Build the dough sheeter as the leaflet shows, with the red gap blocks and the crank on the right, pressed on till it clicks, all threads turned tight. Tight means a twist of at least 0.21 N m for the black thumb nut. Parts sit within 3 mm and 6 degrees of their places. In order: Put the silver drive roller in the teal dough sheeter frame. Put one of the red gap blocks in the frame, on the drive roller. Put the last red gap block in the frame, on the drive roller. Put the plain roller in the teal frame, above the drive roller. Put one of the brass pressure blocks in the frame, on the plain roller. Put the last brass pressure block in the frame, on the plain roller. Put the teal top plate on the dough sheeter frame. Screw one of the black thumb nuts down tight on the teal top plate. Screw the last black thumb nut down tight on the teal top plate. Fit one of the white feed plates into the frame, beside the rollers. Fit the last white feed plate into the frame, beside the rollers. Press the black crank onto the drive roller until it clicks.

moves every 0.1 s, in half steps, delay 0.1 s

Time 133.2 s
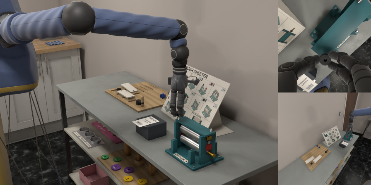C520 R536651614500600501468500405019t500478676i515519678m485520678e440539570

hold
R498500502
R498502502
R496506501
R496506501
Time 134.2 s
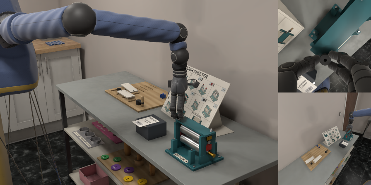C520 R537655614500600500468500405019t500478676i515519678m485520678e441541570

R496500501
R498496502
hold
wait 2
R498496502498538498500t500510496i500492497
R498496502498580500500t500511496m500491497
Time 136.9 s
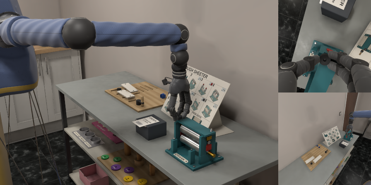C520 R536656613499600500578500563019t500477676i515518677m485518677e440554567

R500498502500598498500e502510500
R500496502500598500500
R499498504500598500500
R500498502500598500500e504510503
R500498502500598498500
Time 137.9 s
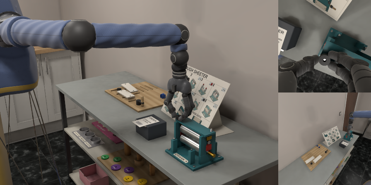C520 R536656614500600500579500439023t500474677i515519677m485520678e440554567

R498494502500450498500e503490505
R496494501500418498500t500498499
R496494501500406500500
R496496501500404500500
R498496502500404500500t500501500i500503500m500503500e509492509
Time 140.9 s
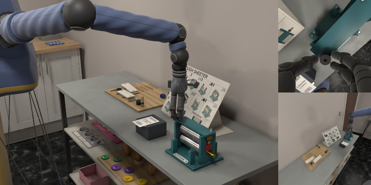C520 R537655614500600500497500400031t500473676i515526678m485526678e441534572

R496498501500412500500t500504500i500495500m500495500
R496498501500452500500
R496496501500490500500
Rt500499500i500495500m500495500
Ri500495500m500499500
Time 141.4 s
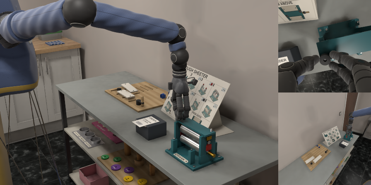C520 R537655614500600500526500403024t500475676i515520678m485521678e441533573

hold
Ri500495500
Ri500499500m500499500
Rt500504499i500497499m500496499
Rt500506498i500496498m500494498
Rt500505499
hold
Rt500506498i500495498m500494498
hold
Rt500507498i500494498m500493498
R497494504500526500500
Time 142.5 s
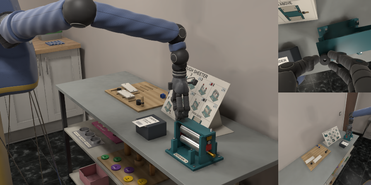C520 R537655614500600500526500403020t500476676i515517678m485520678e441533573

R497494504500566500500
R498496502500592498500m500492498
R498496502500600498500t500507497i500492497m500491497
R495496503500598500500t500509497i500491497m500490497
R497496504500598500500e508518503
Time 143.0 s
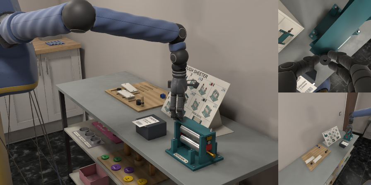C520 R537655614500600500451500413019t500477676i515517678m485520678e441539570

R497496504500596500500
R497494504500596500500
R497496504500598500500
R497496504500596500500e508514503
R497496504500596500500
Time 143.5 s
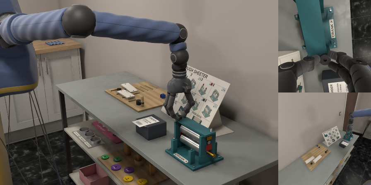C520 R536655613500600500401500484019t500477676i515517678m485520678e441542569

R497496504500596500500
R497496504500598500500e506516503
R497496504500598500500
R497496506500596500500
R499496504500596500500e506514503
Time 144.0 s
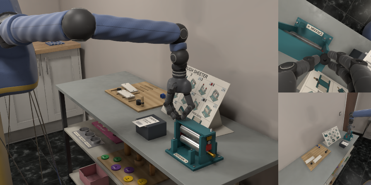C520 R536656613500600500426500567019t500476676i515517678m485519678e440546568

R499496504500596500500
R499496504500596500500
R500496502500596498500e504514501
R498496502500598498500
R498496502500598500500
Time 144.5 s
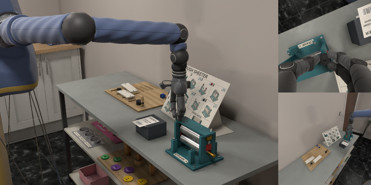C520 R536656613500600500515500599019t500476676i515516678m485519678e440549567

R500496502500598500500e507512505
R500496502500596500500
R498496502500596500500
R498496502500598500500e502512500
R498496502500598498500
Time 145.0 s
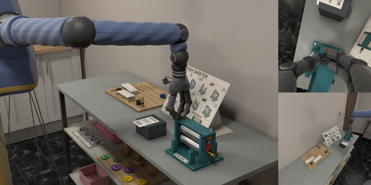C520 R536656614499600500582500557019t500476676i515516678m485519678e440552567

R498496502500596498500
R498496502500596500500e504510503
R498496502500596500500
R498496502500596500500
R496496501500594500500t500509497i500494498m500493498e504510503
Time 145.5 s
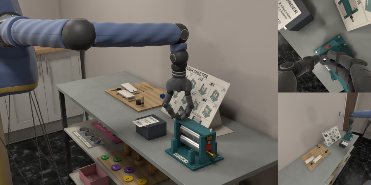C520 R536656614500600500593500464019t500476676i515516678m485519678e440554566

R496496501500566500500t500503499i500498499m500497499
R496496501500532500500t500499500i500501500m500501500e507494507
R496494501500514500500t500498500i500502500m500502500
R496492501t500496500i500503500m500503500e503490505
R496494501500472500500t500496500i500503500m500503500e501486504
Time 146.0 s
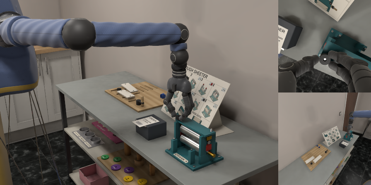C520 R536655614500600500581500442024t500474676i515519678m485522679e440553567

R498492502500432500500t500498500
R498494502500410500500t500501500
R498496502500404500500i500504500m500503500
R498498502500404498500i500505500e503492505
R498496502500404498500
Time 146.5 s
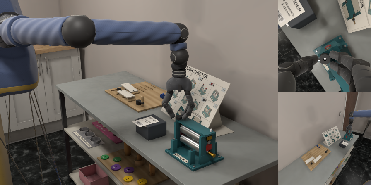C520 R536655614500600501599500515029t500473676i515523678m485525679e440550567

R496494499500404500500t500499501
R496496499500404500500e509492509
R498498502500402500500
R498496502498400500500
R498496500498400500500e507490509
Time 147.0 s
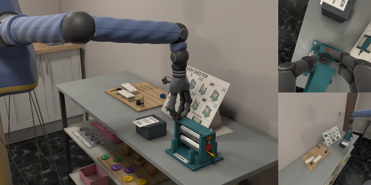C520 R536655613499600500549500587032t500472677i515526678m485526679e440547568

R498496500500402500500
R498496502500402500500
R498496502500400500500e507490509
R498496502500400500500
R497494504500402500500e505486509
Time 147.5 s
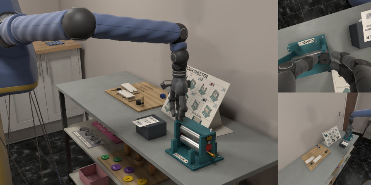C520 R536655613499600500460500592032t500472677i515526678m485526679e441544569

R497496504500406500500
R497496504500406500500
R498496502500406500500
R498496502500404500500
R498496502500402500500
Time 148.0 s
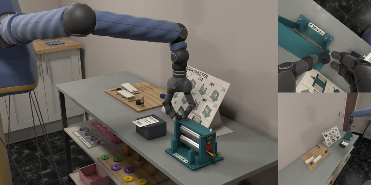C520 R536655613499600499404500528032t500472677i515526678m485526679e441541570

R497496504500400498500
R497496504500400498500e503488507
R496496501500400500500
R498494502500402500500
R498496502500402500500e506486511
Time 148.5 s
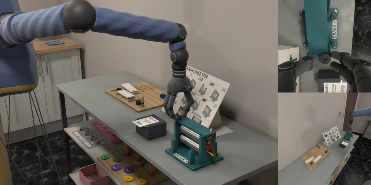C520 R536655614500600500420500440032t500472677i515526678m485526679e441537571

R496496501500400500500
R495496503500400500500
R496498501500400500500e506486511
R496500501500402500500
R498498502500402500500t500502500i500499500m500498500
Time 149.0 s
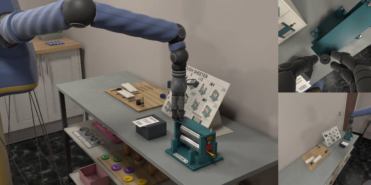C520 R536655614500600500500500400032t500472677i515526678m485526679e441532573

R498498502500428500500t500506500i500495500m500494500
R498496502500472500500
R496496501500500500500t500506500i500495500m500494500
Rt500501500i500495500m500494500
Rt500500499i500495500m500498499
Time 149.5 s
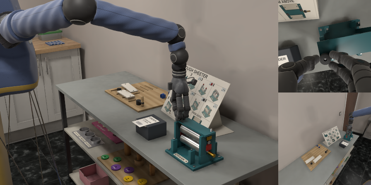C520 R536656614500600500529500404022t500476678i515520679m485520679e441531574

Rt500505498i500498499m500497498
Rt500511496i500496498m500494497
R498496502500526498500t500515495i500493497m500491497
R498496502500568498500t500513496
R498496502500594500500
R498496500500598500500t500513495i500492497m500490497
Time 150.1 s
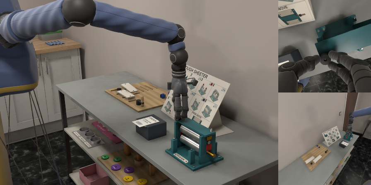C520 R536656614501600500497500400019t500478677i515519678m485520678e441534572

R498496502500598500500
R496496501500598500500e508522501
R496496501500596500500
R496496501500596500500
R496496501500598500500e506518501
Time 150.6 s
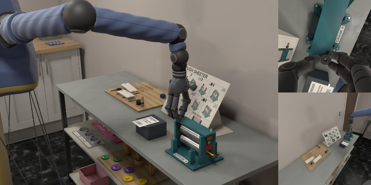C520 R537656614500600500420500440019t500478677i515519678m485520678e441540570

R496496501500598500500
R496496501500598500500
R495496503500598500500e508518503
R495496503500596500500
R495496503500596500500
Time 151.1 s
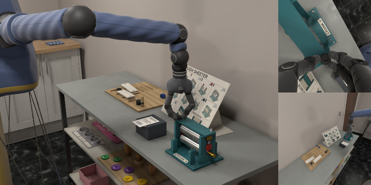C520 R537656613500600500406500535019t500478677i515519677m485519678e441543569

R495496503500598500500e506514503
R497496504500598500500
R497496506500596500500
R497496506500596500500e506514503
R497496504500596500500
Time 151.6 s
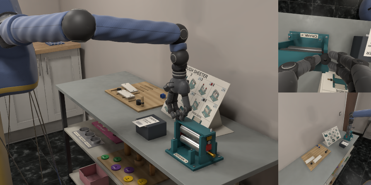C520 R536656613500600500461500592019t500478677i515519677m485519678e440547568

R497496504500596500500
R497496504500598500500e502510500
R497496504500598500500
R499496504500596500500
R499496504500596498500
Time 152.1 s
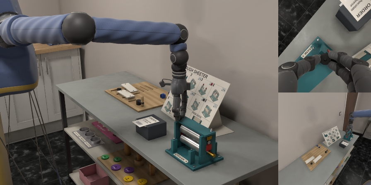C520 R536656613499600500547500588019t500478677i515519677m485519678e440550568

R499496504500598498500e502510500
R499496504500598500500
R499496504500598500500
R499496504500596500500
R499496504500596498500e504508503
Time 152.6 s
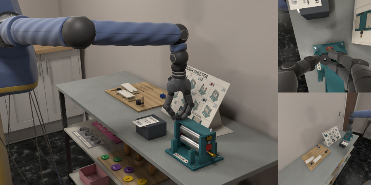C520 R536656613500600500598500517019t500478677i515519677m485519678e440553567

R499496504500596498500
R500496502500594500500t500511496i500495498m500493497
R500496502500566500500t500504499i500498499m500497499e505504505
R500496502500532500500t500499500i500501500m500501500
R498494502500516498500t500498500i500502500m500502500e503488505
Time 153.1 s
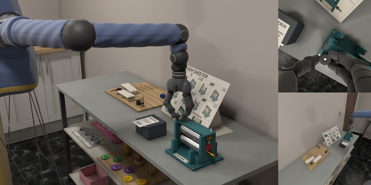C520 R536656614500600500585500447020t500477677i515519677m485520678e440553567

R498492502t500497500i500503500m500503500
R496492501500470500500t500497500i500505500m500504500e503490505
R496494501500428500500t500497499i500505500m500505500e505490507
R498496502500406500500
R498496502500402500500t500499500i500502501
